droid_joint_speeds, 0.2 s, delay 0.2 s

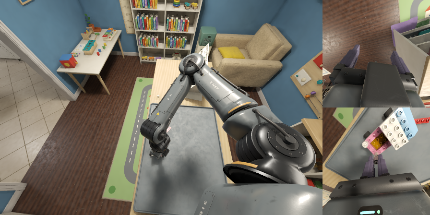R joints 84 40 -115 130 -70 -22 0, 289 -174 130, 0 0 -100, -4 -100 0, 14. L joints -12 109 -51 105 -25 5 101, 207 611 97, 0 0 -100, 0 -100 0, 94. Torso joints 562. Base. Head -55 58. Camera 200 -57 831, 31 -44 -85, -82 -58 0

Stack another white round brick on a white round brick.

[-0.03, -0.01, -0.01, -0.03, 0.02, -0.02, -0.03, 1.00, 0.00, 0.00, 0.00, 0.00, 0.00, 0.00, 0.00, 0.00, 0.000, 0.000, 0.000, 0.00, 0.00, 0.00]
